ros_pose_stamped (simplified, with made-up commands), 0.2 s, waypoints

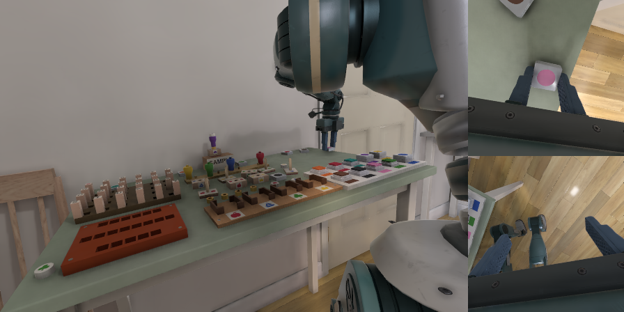R 384 -271 235, 0 0 -100, 0 -100 0, 110. L 632 181 26, 7 6 -100, 73 -69 1, 36. Base. Camera -361 210 211, 91 37 -20, 36 -93 -10
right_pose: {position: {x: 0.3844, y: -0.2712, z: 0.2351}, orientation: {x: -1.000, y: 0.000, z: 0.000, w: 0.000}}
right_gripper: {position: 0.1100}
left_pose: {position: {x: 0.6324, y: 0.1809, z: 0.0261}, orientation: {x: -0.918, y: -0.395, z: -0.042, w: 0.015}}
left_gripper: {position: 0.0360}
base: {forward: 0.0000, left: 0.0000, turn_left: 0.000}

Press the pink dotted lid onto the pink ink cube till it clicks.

right_pose: {position: {x: 0.3840, y: -0.2713, z: 0.2358}, orientation: {x: -1.000, y: 0.000, z: 0.000, w: 0.000}}
left_pose: {position: {x: 0.6045, y: 0.1701, z: 0.0461}, orientation: {x: -0.918, y: -0.394, z: -0.042, w: 0.015}}
left_gripper: {position: 0.0270}
base: {forward: 0.0002, left: 0.0003, turn_left: -0.001}
